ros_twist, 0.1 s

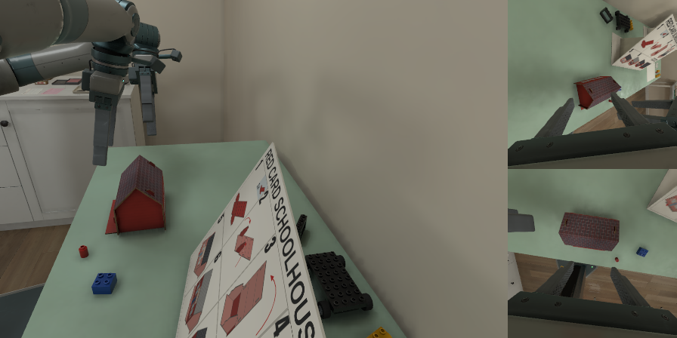R 412 -252 1037, -22 4 -97, -19 -98 0, 90. L 528 -118 1033, -12 -63 -77, -14 -75 64, 90. Camera 425 -926 1317, 41 79 -46, 90 -43 5

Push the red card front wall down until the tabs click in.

finished: true
